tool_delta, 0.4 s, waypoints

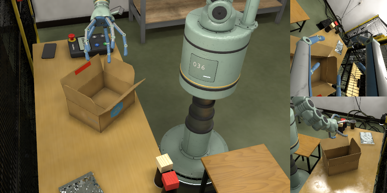R -150 703 1029, 10 55 -83, -98 -10 -18, 146, tips 0 -83 192, 74 -24 192, 46 63 192, -46 63 192, -74 -24 192. Camera 1042, 1 67 74, 100 -2 0

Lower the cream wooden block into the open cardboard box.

R534467578508485495468t500514500i482505500m489485500r511485500l517505500
